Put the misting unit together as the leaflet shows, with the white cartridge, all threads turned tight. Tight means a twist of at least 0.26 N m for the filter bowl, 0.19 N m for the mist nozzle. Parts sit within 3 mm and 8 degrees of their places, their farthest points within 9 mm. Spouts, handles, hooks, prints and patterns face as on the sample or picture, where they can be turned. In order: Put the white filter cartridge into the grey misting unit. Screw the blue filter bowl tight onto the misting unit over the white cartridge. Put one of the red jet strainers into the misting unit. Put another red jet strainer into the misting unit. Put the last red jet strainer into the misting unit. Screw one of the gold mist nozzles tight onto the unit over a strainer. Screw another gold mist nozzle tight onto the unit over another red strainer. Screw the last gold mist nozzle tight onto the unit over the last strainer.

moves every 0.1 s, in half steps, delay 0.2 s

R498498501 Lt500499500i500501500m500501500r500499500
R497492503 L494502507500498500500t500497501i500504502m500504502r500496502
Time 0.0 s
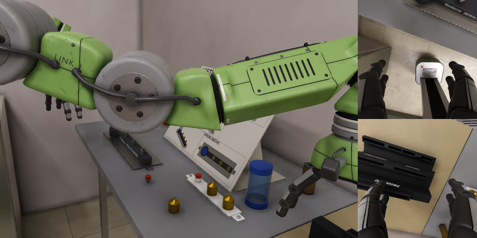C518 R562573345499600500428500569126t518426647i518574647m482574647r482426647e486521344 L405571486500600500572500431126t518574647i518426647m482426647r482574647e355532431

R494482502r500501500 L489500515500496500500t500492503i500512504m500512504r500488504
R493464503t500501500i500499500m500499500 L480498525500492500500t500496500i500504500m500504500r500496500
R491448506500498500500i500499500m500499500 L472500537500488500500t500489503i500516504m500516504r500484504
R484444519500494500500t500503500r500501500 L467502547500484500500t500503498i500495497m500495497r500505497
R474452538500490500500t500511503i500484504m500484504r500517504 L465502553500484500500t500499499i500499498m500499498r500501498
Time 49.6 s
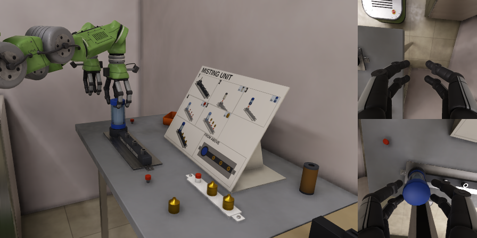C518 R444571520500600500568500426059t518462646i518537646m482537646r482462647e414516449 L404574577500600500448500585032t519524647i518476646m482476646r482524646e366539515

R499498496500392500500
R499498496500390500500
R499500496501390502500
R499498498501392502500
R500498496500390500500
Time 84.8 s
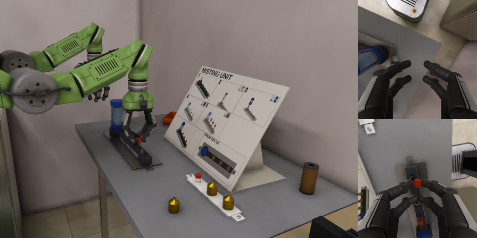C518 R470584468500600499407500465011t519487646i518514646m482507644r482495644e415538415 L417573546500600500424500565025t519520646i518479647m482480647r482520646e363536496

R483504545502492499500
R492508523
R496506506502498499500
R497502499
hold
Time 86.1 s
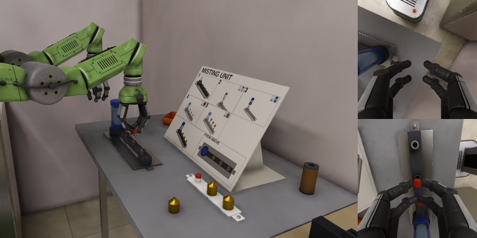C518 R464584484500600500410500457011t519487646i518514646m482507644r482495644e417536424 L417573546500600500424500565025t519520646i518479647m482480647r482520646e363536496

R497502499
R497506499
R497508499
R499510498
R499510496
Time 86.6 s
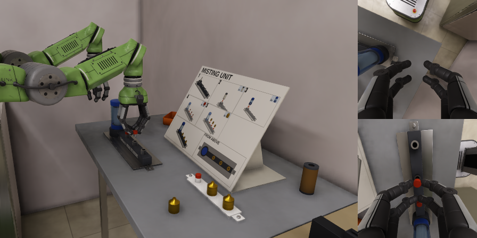C518 R464585484500600500410500457011t519487646i518514646m482507644r482495644e416536424 L417573546500600500424500565025t519520646i518479647m482480647r482520646e363536496

R499510496
R499510496
R499510498
R499510498
R499510498
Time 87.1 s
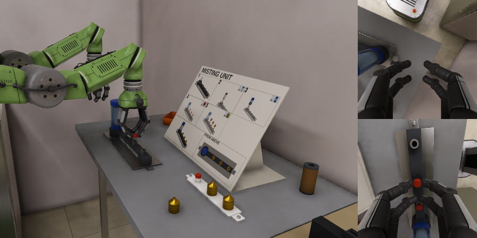C518 R464588484500600500410500457011t519487646i518514646m482507644r482495644e416538424 L417573546500600500424500565025t519520646i518479647m482480647r482520646e363536496

R499510498
R497510499
R497510499
R499510496
R499508496
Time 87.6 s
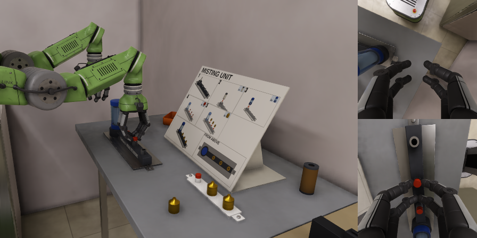C518 R464591484500600500410500457011t519487646i518514646m482507644r482495644e416539424 L417573546500600500424500565025t519520646i518479647m482480647r482520646e363536496

hold
hold
hold
Rt500505498i500493498m500497499r500503499
Rt500499500i500499500m500499500r500501500
Ri500501500m500501500r500499500
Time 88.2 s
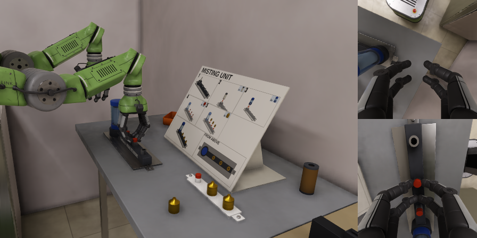C518 R464592484501600500410501457011t519487646i518514646m482507644r482495644e416540424 L417573546500600500424500565025t519520646i518479647m482480647r482520646e363536496

Rt500498500i500502500m500502500r500498500
R499500498t500498500i500502500m500502500r500498500
Rt500497500i500503500m500503500r500497500
Rt500494500i500505500m500508501r500490501
Rt500496500m500509502r500489502
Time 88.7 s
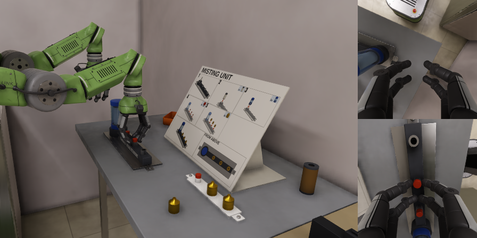C518 R464593484500600500410500457017t519484647i518517647m482509644r482492644e416540424 L417573546500600500424500565025t519520646i518479647m482480647r482520646e363536496

Ri500502500m500508502r500490502
Ri500501500m500505501
Rm500503501
hold
Rr500499500
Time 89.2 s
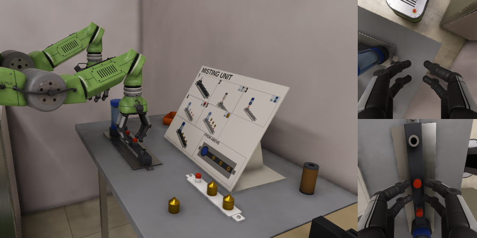C518 R464593484500600500410500457025t519479647i518521647m482519646r482481646e416540424 L417573546500600500424500565025t519520646i518479647m482480647r482520646e363536496

Rm500501500
hold
R501494497
R500484496
R510474487501504502500m500501500r500499500
R524466473501508502500
R546466458500512500500t500499500i500501500m500501500
R563478441500514500500r500499500
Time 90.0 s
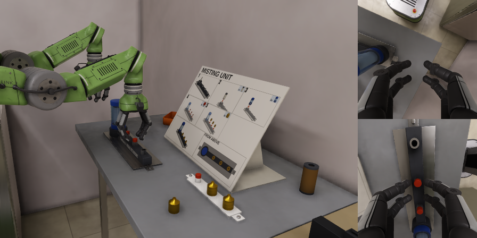C518 R465590483500600500409500458025t519479647i518521647m482521647r482480646e417539424 L417573547500600500424500565025t519520646i518479647m482480647r482520646e363536496

R573490430500516500500t500498500m500501500r500499500
R579496428500516500500i500501500r500499500
R579498428499518498500i500502500m500502500r500498500
R577500429499518498500m500501500r500499500
R578502426499516498500t500499500m500501500r500499500
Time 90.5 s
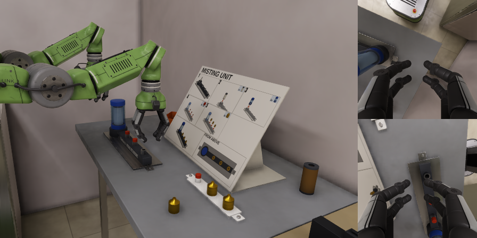C518 R482585468499600501405500470028t519478647i518522647m482522647r482478647e424536419 L417573546500600500424500565025t519520646i518479647m482480647r482520646e363536496

R578502426499516498500m500501500r500499500
R577502429499516498500t500499500i500501500
R575504429500518500500
R568510437499516498500
R555516448499516498500
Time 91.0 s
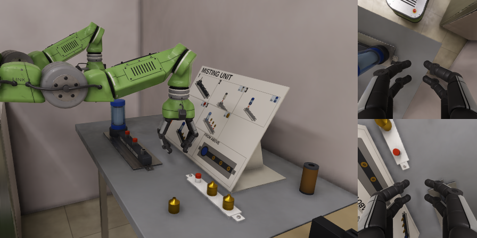C518 R503586449500600500401500485031t519477647i518523647m482523647r482477647e435534414 L417573546501600500424500565025t519520646i518479647m482480647r482520646e363536496

R537520464499514498500
R521518481499508498500
R505512491499504498500
hold
hold
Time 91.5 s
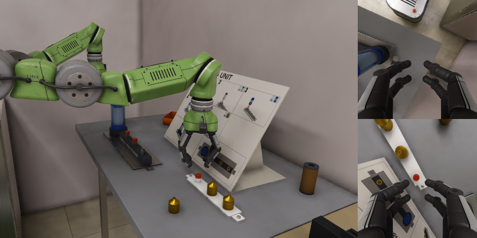C518 R516590437499600500400499498032t519476647i518524647m482524647r482476647e444532410 L417573546500600500424500565025t519520646i518479647m482480647r482520646e363536496

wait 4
R498498501
hold
hold
hold
R498504501
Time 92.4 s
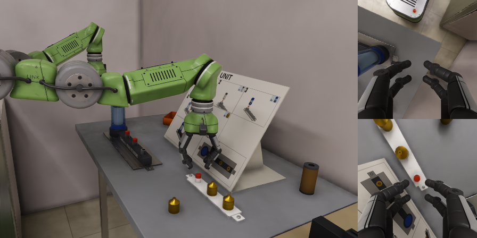C518 R516591437500600500400500499032t519476647i518524647m482524647r482476647e444533410 L417573546500600500424500565025t519520646i518479647m482480647r482520646e363536496

R500510500i500499500
R500516500
R497522499
R497522499
R497520499t500503500i500497500m500497500r500503500
R497512499t500505500i500494500m500495500r500505500
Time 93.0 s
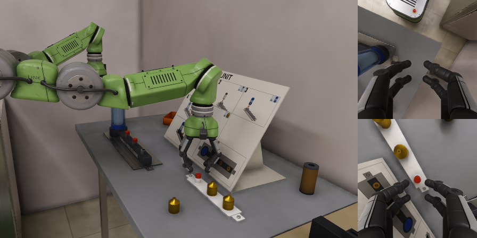C518 R517594438500600500400500498031t519476647i518523647m482524647r482476647e444534411 L417573546500600500424500565025t519520646i518479647m482480647r482520646e363536496

R497508499t500505500m500495500r500505500
Rt500505500i500494500m500495500r500505500
R497500499t500505500i500494500m500495500r500505500
Rt500505500i500494500m500495500r500505500
Rt500505500i500494500m500495500r500505500
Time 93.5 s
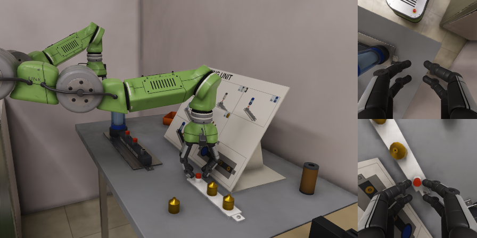C518 R517598438500600500400500498020t519482647i518518647m482519647r482481647e444535410 L417573546500600500424500565025t519520646i518479647m482480647r482520646e363536496

Rt499500500i500499500m500495500r500505500
Rt500502500i500497499m500499500r500501500
Rt500505498i500491497m500495498r500505498
Rt500509497i500487495m500491496r500509496
Rt500511495i500484493m500488494r500512494
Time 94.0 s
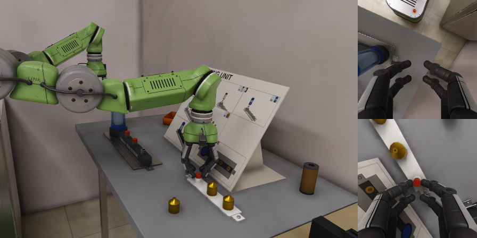C518 R517598438500600500400500498014t518484647i518514648m482512647r482488647e444535410 L417573546500600500424500565025t519520646i518479647m482480647r482520646e363536496

Rm500492496r500508496
Rt500511495i500484493m500493497r500507497
R497496499t500511496
R496486501
R491476504
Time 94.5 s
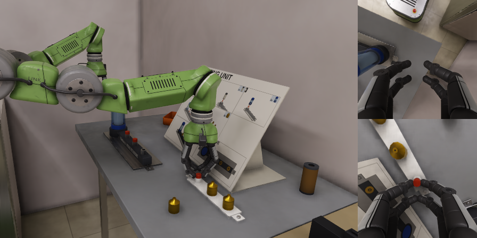C518 R517598438500600500400500498011t518486647i518513647m482506644r482494644e444535410 L417573546500600500424500565025t519520646i518479647m482480647r482520646e363536496

R475462514500496500500e485502506
R455452528500492500500
R434454545500490500500
R417462556500490500500
R408472562501490502500
